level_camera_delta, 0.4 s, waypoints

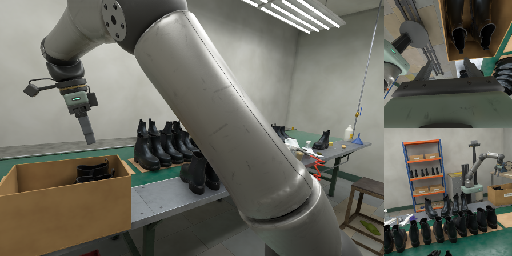R -276 131 527, 23 96 12, -49 1 87, 78. Base. Camera 451, 1 17 99, 100 -6 0

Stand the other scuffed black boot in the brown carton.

done
